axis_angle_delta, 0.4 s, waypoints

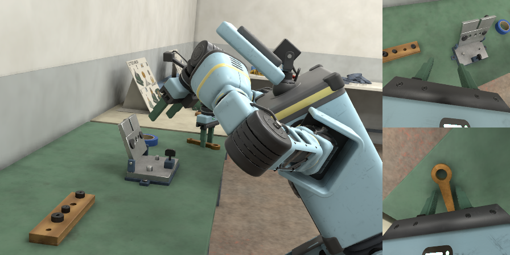R 400 -390 15, -1 -2 -100, 42 91 -2, 44. L 474 230 241, 56 -31 -77, -49 -87 -1, 60. Base. Camera 264 1355 473, 11 -97 -22, -99 -14 9

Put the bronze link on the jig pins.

right position: 0.0 0.0 0.0; rotation: 0.00 0.02 1.00 0.5; gripper: 0.0
left position: 0.0 0.0 0.0
base: 0.0 0.0 0.0
